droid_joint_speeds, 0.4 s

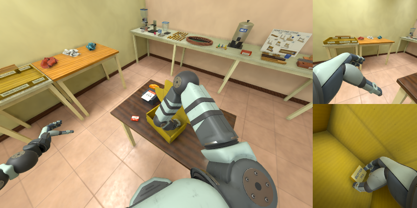R joints 108 10 22 115 60 16 85, 416 -292 15, 9 2 -100, 23 -97 0, 27, tips 14 11 105, 12 65 105, 5 37 55, -9 35 49. L joints 115 76 43 115 2 26 -21, 565 291 198, 50 -62 -60, -82 -57 -10, 81, tips 13 10 103, 18 -89 104, 3 -89 105, -11 -90 102. Torso joints 736. Base. Head -24 49. Camera 125 -30 687, 60 -27 -75, -41 -91 0

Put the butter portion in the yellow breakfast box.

[-0.02, 0.00, 0.00, 0.00, 0.00, 0.04, 0.03, 0.70, -0.001, -0.016, 0.001, -0.001, 0.014, 0.002, 0.000, 0.000, 0.000, 0.000, 0.000, 0.000, 0.00, 0.00, 0.00, 0.00, 0.00, 0.00, 0.00, 0.00, 0.000, 0.000, 0.000, 0.000, 0.000, 0.000, 0.000, 0.000, 0.000, 0.000, 0.000, 0.000, 0.000, 0.000, 0.000, 0.000, 0.00, 0.00]
